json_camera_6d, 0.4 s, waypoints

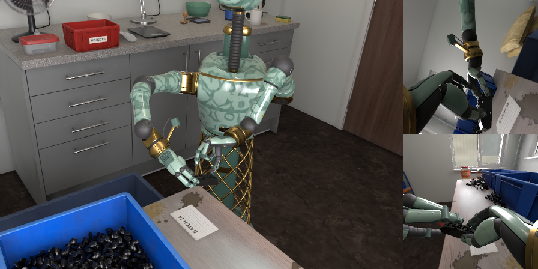R -21 126 1095, 67 58 46, 17 48 -86, 11, tips 12 27 105, 17 51 105, 3 51 106. L 10 92 1107, -34 90 -25, 70 43 57, 32, tips 13 -9 105, 13 -71 105, 5 -37 62. Camera 1474, 6 -88 -47
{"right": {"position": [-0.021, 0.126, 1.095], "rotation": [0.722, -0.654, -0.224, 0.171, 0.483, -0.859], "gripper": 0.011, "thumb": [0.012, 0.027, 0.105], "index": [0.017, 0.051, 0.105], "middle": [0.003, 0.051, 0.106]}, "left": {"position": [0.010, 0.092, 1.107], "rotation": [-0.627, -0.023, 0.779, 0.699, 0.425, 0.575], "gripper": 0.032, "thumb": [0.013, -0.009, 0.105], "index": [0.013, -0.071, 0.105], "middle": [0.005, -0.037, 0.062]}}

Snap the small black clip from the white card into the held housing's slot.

{"right": {"position": [-0.026, 0.125, 1.100], "rotation": [0.634, -0.585, -0.506, -0.021, 0.640, -0.768], "gripper": 0.000, "thumb": [0.014, 0.042, 0.100], "index": [0.018, 0.042, 0.103], "middle": [0.004, 0.044, 0.103]}, "left": {"position": [0.009, 0.093, 1.111], "rotation": [-0.713, -0.133, 0.688, 0.539, 0.522, 0.660], "gripper": 0.033, "thumb": [0.013, -0.008, 0.105], "index": [0.013, -0.071, 0.105], "middle": [0.005, -0.037, 0.062]}}
